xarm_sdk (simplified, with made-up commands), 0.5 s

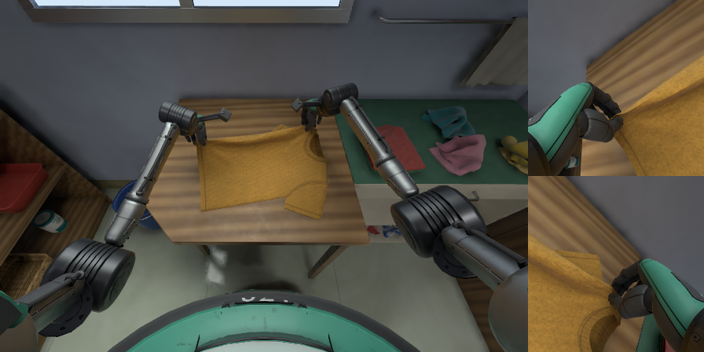R 655 -149 858, 1 0 -100, 98 19 1, 0, tips 17 44 122, 21 60 125, 4 59 124, -13 55 122, -27 56 109. L 584 199 858, 1 1 -100, -98 -20 -1, 0, tips 16 -45 121, 19 -60 125, 4 -58 124, -12 -54 122, -28 -56 109. Base. Head 0 52. Camera 99 0 1361, 57 0 -82, 0 -100 0
right.set_servo_cartesian([655.0, -148.7, 857.9, 179.3, -0.1, 101.2])
right.set_gripper_position(0)
right.move_thumb(16.6, 44.3, 121.5)
right.move_index(20.8, 60.0, 125.1)
right.move_middle(4.3, 58.8, 124.4)
right.move_ring(-12.5, 54.5, 121.8)
right.move_little(-27.2, 55.7, 109.2)
left.set_servo_cartesian([583.9, 198.9, 858.0, -179.4, 0.5, -78.5])
left.set_gripper_position(0)
left.move_thumb(16.2, -45.1, 121.4)
left.move_index(19.3, -60.0, 125.4)
left.move_middle(4.3, -58.3, 124.5)
left.move_ring(-12.3, -53.6, 121.6)
left.move_little(-27.6, -55.7, 109.3)
base.move(0.0, 0.0, 0.0)
head.move(0.1, 51.7)

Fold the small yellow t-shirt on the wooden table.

right.set_servo_cartesian([665.3, -150.1, 919.4, 175.1, 0.2, 99.5])
right.move_thumb(19.5, 70.2, 107.5)
right.move_index(19.9, 40.3, 116.8)
right.move_middle(4.3, 50.4, 120.5)
right.move_ring(-12.4, 53.8, 121.6)
right.move_little(-27.1, 55.7, 109.2)
left.set_servo_cartesian([603.9, 200.6, 918.5, -175.0, 0.3, -80.1])
left.move_thumb(19.2, -70.6, 107.3)
left.move_index(19.6, -40.0, 117.3)
left.move_middle(4.2, -49.8, 120.5)
left.move_ring(-12.3, -54.0, 121.7)
left.move_little(-27.6, -55.6, 109.3)
head.move(0.3, 51.6)
